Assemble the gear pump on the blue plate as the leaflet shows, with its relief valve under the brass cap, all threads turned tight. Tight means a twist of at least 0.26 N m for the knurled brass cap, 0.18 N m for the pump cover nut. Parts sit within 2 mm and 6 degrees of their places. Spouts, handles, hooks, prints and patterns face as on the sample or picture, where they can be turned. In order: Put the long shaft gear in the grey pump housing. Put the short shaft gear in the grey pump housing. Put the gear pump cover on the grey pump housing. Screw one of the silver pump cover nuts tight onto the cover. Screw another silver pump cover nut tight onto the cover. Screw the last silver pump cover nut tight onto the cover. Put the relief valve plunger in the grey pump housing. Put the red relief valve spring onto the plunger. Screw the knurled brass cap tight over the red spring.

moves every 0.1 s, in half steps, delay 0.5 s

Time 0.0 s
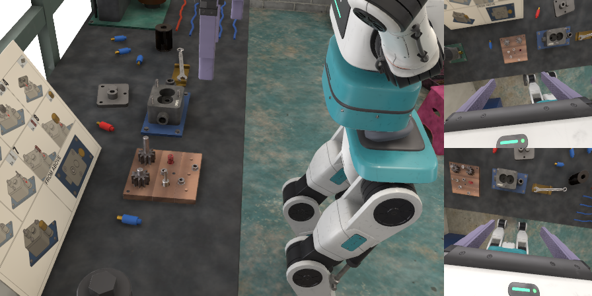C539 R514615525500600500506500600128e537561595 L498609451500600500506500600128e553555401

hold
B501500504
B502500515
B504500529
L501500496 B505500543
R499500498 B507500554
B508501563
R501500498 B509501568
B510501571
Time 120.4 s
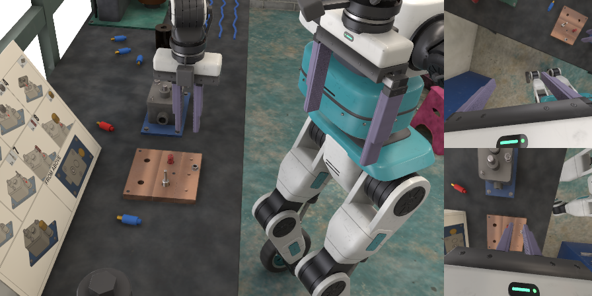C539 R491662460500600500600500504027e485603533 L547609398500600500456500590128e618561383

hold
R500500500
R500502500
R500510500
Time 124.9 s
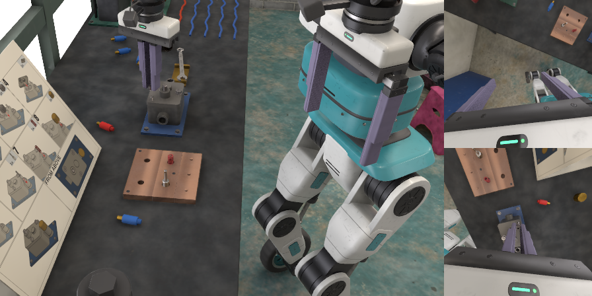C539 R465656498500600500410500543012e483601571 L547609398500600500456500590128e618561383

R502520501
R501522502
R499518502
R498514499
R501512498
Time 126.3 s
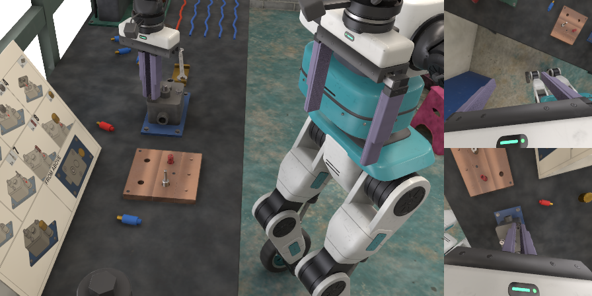C539 R466662498500600500410500544012e483604571 L547609398500600500456500590128e618561383

R500504500500614500500
R500504500500614500500
R500504500500614500500e499498502
R500504500500614500500
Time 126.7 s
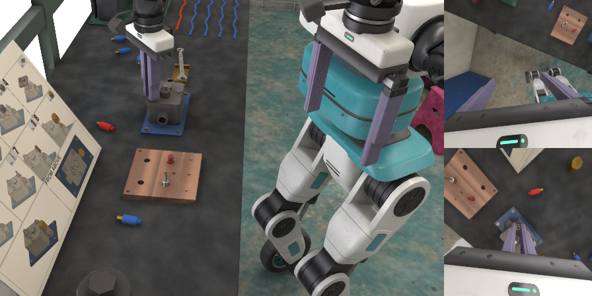C539 R466662498500600500457500590012e483604571 L547609398500600500456500590128e618562383

R500504500500614500500
R500504500500616500500
R500504500500616500500
R500504500500614500500
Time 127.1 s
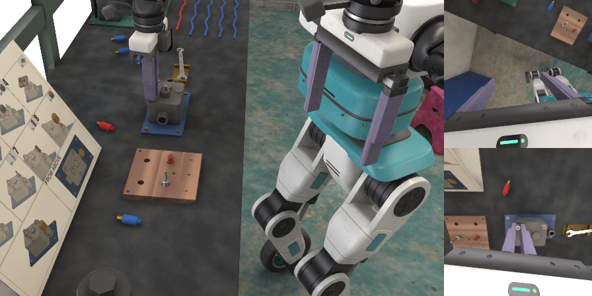C539 R466662498500600500541500591012e483604571 L547609398500600500456500590128e618562383

R500504500500614500500e498496501
R500504500500614500500
R500502500500614500500
R500502500500614500500
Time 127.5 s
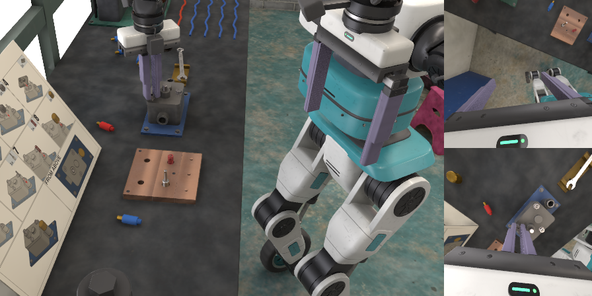C539 R466663498500600500596500528012e483604571 L547609398500600500456500590128e618562383

R500502500500614500500
R500502500500614500500
R500502500500606500500
R500502500500566500500
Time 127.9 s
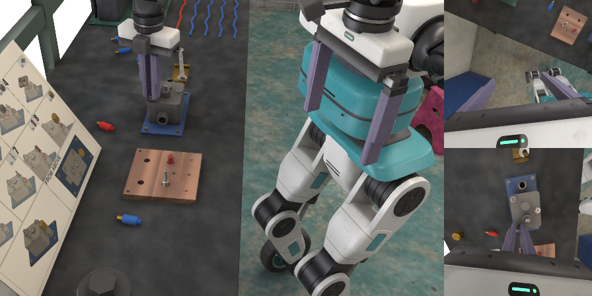C539 R466663498500600500583500445012e483604571 L547609398500600500456500590128e618562383

hold
hold
hold
R500502500500500500510
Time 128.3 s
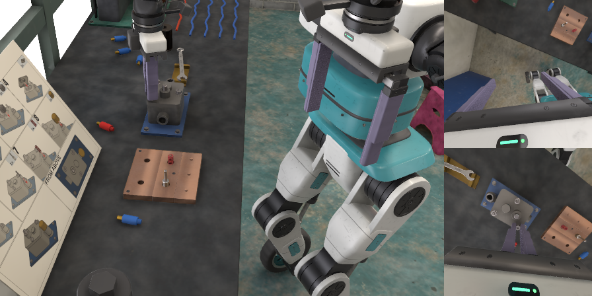C539 R466663498500600500512500401012e483604571 L547609398500600500456500590128e618562383

R500502500500500500507
hold
hold
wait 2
R500494500500474500500
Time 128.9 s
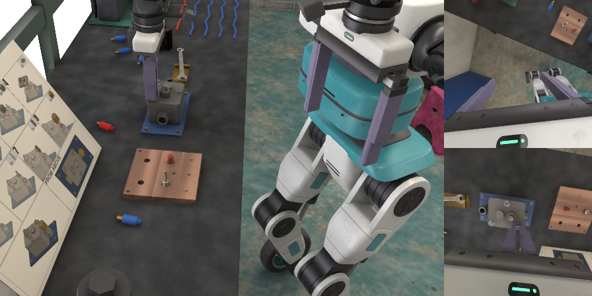C539 R466663498500600500493500400012e483604571 L547609398500600500456500590128e618562383

R500482500500430500500e501486498
R500480500500400500500e501484498
R500490500500390500500
R500500500500388500500
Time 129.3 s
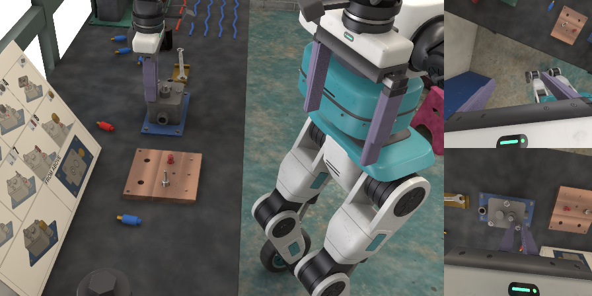C539 R466663498500600500493500400019e483604571 L547609398500600500456500590128e618562383

R500500500500388500500
R500500500500388500500
R501500498500388500500
R500500500500388500500
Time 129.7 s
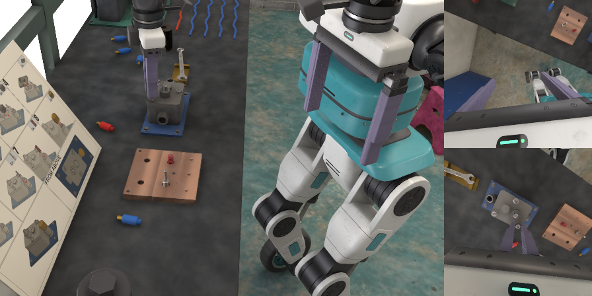C539 R466660498500600500548500412019e483602571 L547609398500600500456500590128e618562383

R500500500500386500500
R500500500500386500500
R500502500500388500500e500496500
R500502500500388500500
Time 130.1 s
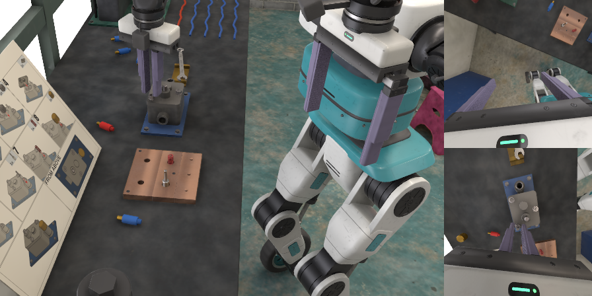C539 R466660498500600500598500479019e483603571 L547609398500600500456500590128e618562383

R500500500500388500500
R500500500500388500500
R500498500500388500500
R500500500500386500500 L500500500
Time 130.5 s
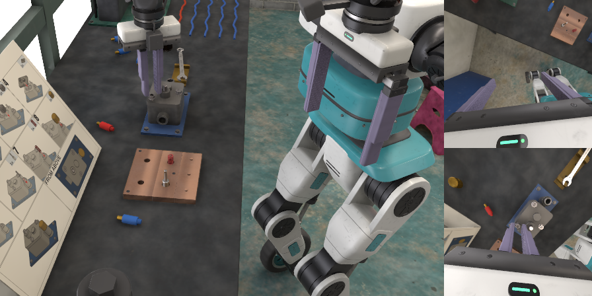C539 R466660498500600500580500561019e483603571 L547609398500600500456500590128e618562383

R500500500500386500500
R500506500500394500500
R500518500502408501500
R500522500502434501481
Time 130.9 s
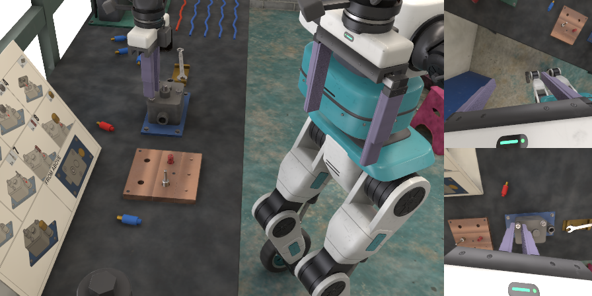C539 R466660498500600500506500600019e483603571 L547609398500600500456500590128e618561383

R500512500500470500500
hold
hold
hold
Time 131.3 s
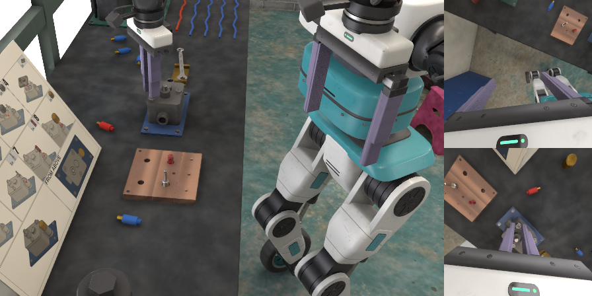C539 R466661498500600500431500572019e483604571 L547609398500600500456500590128e618561383

hold
R500500500500524500500
R500500500500570500500e499492502
R500500500500600500500
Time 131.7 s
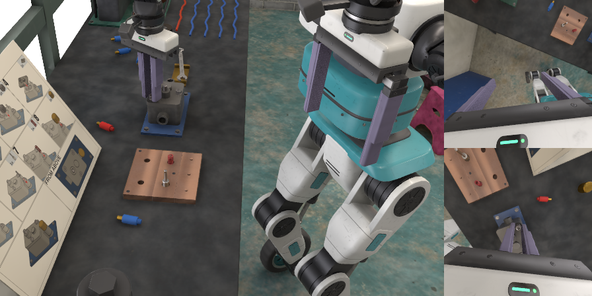C539 R466663498500600500417500556012e483605571 L547609398500600500456500590128e618561383

R500500500500608500500
R500500500500608500500
R500500500500608500500
R500500500500610500500
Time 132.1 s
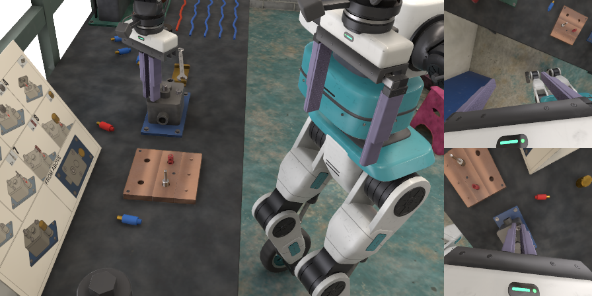C539 R466663498500600500433500575012e483604571 L547609398500600500456500590128e618562383

R500500500500610500500
R500500500500610500500
R500500500500610500500
R500500500500608500500
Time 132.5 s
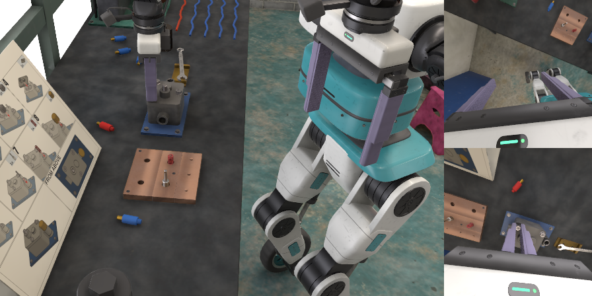C539 R466663498500600500510500600012e483604571 L547609398500600500456500590128e618562383

R500500500500608500500e499492502
R500500500500610500500
R500500500500610500500
R500500500500608500500
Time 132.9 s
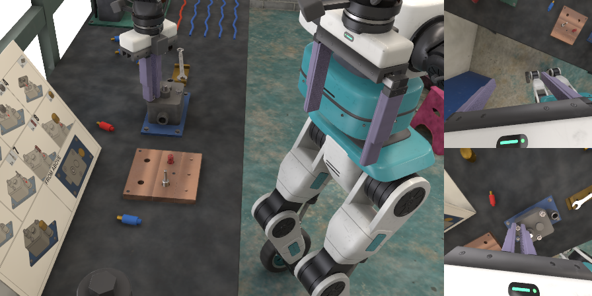C539 R466663498500600500581500559012e483605571 L547609398500600500456500590128e618562383

R500500500500608500500
R500500500500610500500
R500500500500610500500
R500500500500610500500
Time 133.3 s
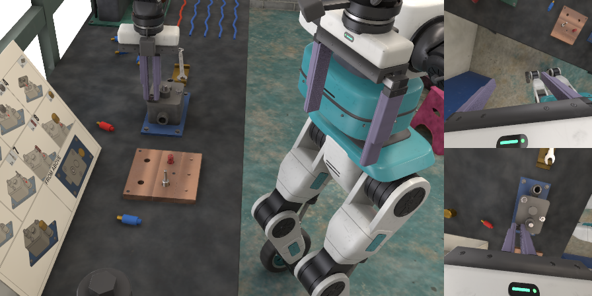C539 R466663498500600500598500479012e483604571 L547609398500600500456500590128e618562383

R500500500500610500500
R500500500500584500500
R500500500500538500500
R500500500500510500500
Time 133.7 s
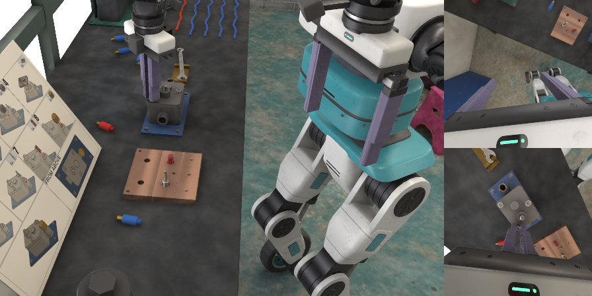C539 R466663498500600500550500414012e483605571 L547609398500600500456500590128e618562383

hold
hold
R500500500500498500510
R500500500500498500507
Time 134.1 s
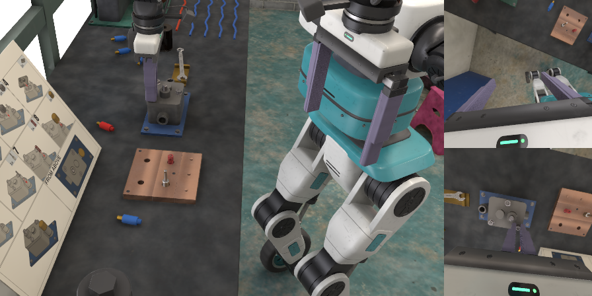C539 R466663498500600500494500400012e483605571 L547609398500600500456500590128e618562383

R500500500500500500500
hold
R500492500500476500500
R500480500500430500500
R500478500500400500500
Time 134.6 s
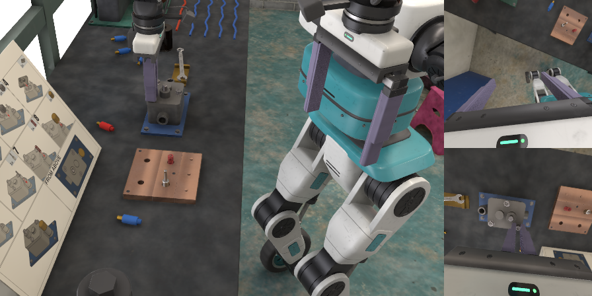C539 R466663498500600500493500400022e483605571 L547609398500600500456500590128e618562383

R500488500500390500500
R500498500500388500500e498494499
R500500500500388500500
R500500500500386500500
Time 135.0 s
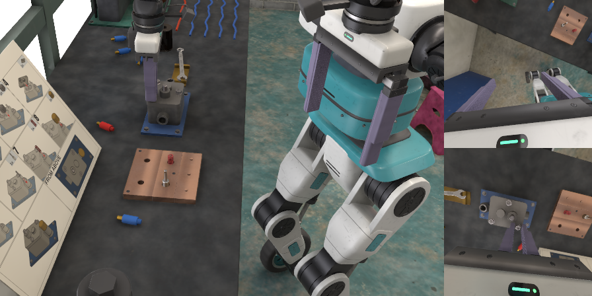C539 R466661498500600500518500402019e483604571 L547609398500600500456500590128e618562383

R500500500500386500500
R500500500500388500500
R500500500500388500500
R500500500500388500500
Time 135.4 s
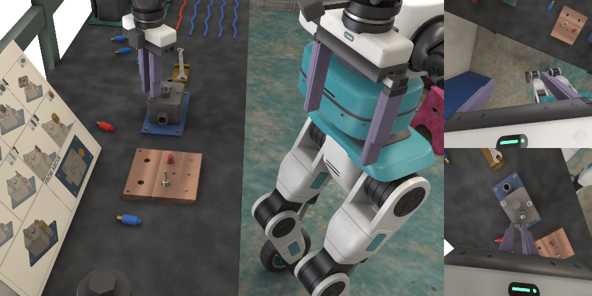C539 R466660498500600500586500448019e483603571 L547609398500600500456500590128e618561383

R500500500500388500500
R500500500500388500500
R500500500500386500500
R500500500502386501500e498494499
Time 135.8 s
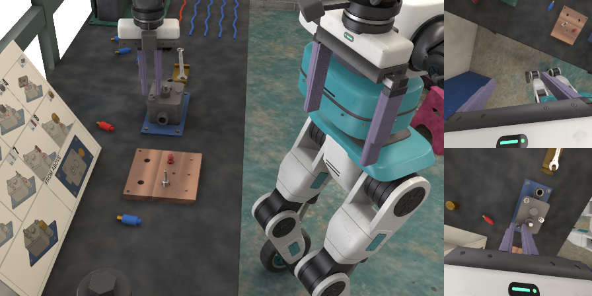C539 R466660498500600500595500532019e483604571 L547609398500600500456500590128e618562383

R500502500502388501500
R500500500500388500500
R500500500500388500500
R500506500500394500500
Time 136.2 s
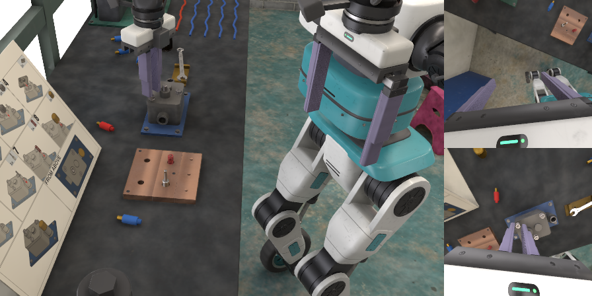C539 R466660498500600500537500593019e483604571 L547609398500600500456500590128e618562383

R500520500500406500500
R500522500500434500481
R500512500500470500500
hold
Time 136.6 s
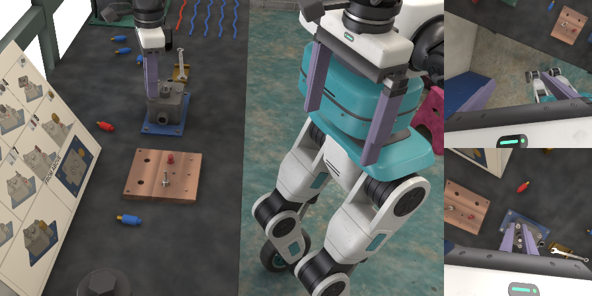C539 R466660498500600500454500589019e483604571 L547609398500600500456500590128e618562383

hold
hold
hold
R500500500500526500500
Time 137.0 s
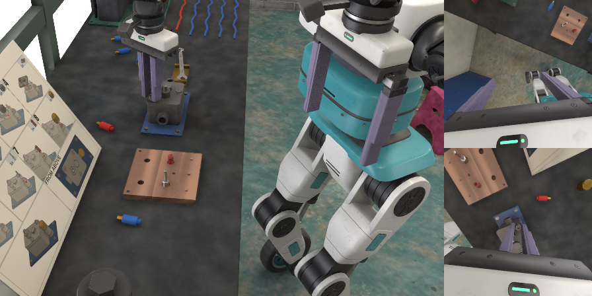C539 R466663498500600500417500556019e483606571 L547609398500600500456500590128e618562383

R500500500500570500500
R500500500500600500500
R500500500500608500500e499492502
R500500500500608500500
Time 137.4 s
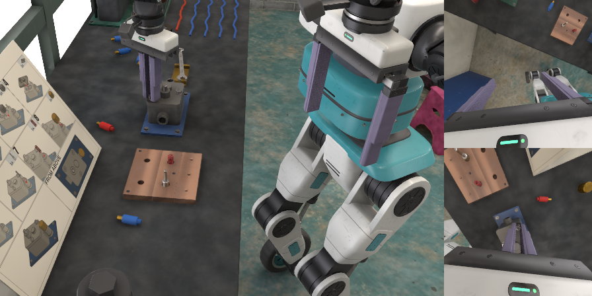C539 R466663498500600500417500556012e483606571 L547609398500600500456500590128e618562383

R500500500500608500500
R500500500500610500500
R500500500500610500500
R500500500500608500500
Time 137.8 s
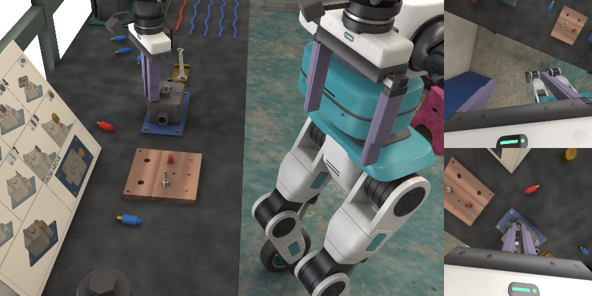C539 R466663498500600500469500595012e483605571 L547609398500600500456500590128e618562383

R500500500500608500500
R500500500500610500500
R500500500500610500500
R500500500500610500500
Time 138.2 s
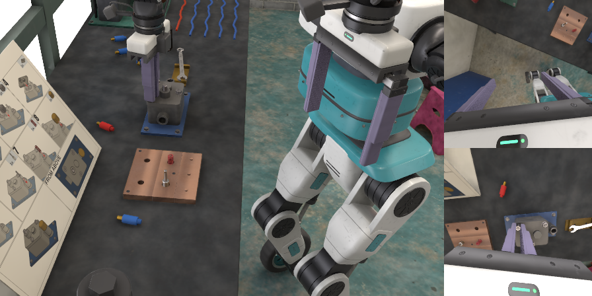C539 R466664498500600500550500587012e483605571 L547609398500600500456500590128e618562383

R500500500500610500500
R500500500500608500500
R500500500500608500500
R500500500500610500500
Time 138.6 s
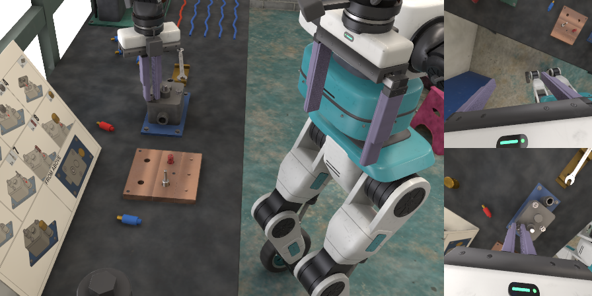C539 R466664498500600500598500521012e483606571 L547609398500600500456500590128e618562383

R500500500500610500500e500496500
R500500500500610500500
R500500500500610500500
R500500500500584500500
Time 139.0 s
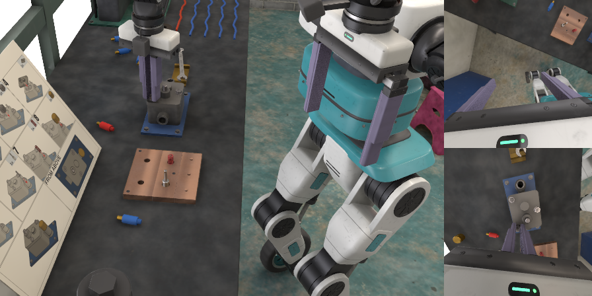C539 R466664498500600500581500442012e483606571 L547609398500600500456500590128e618562383

R500500500500538500500
R500500500500510500500
hold
hold
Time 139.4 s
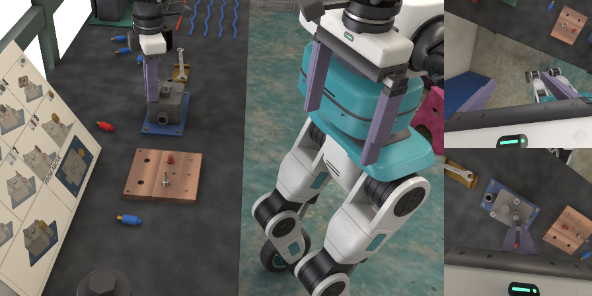C539 R466664498500600500510500401012e483606571 L547609398500600500456500590128e618562383

R500500500500498500510
R500500500500498500507
hold
hold
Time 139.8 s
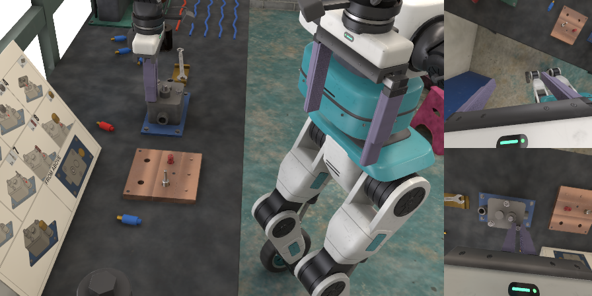C539 R466664498500600500493500400012e483606571 L547609398500600500456500590128e618562383

hold
hold
R500492500500476500500
R500478500500432500500
R500476500500400500500
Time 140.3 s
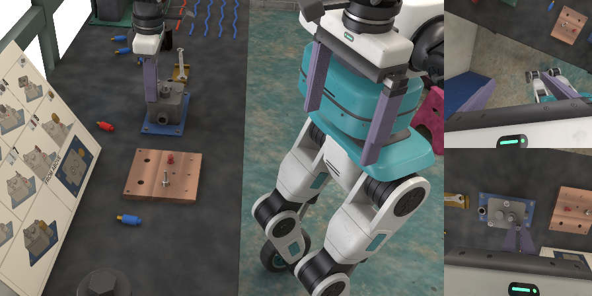C539 R466664498500600500493500400019e483606571 L547609398500600500456500590128e618562383

R500488500500390500500
R500498500500388500500
R500500500500386500500
R500500500500386500500
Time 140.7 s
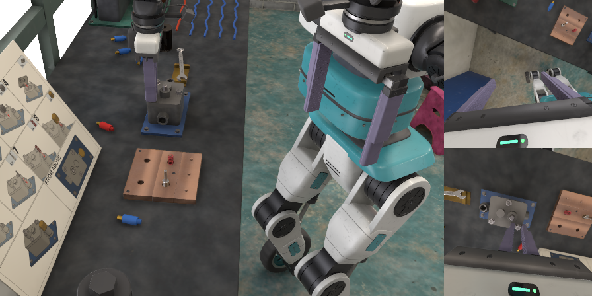C539 R466661498500600500518500402019e483605571 L547609398500600500456500590128e618562383

R500500500500388500500e499492502
R500500500500388500500
R500500500500388500500
R500500500500388500500
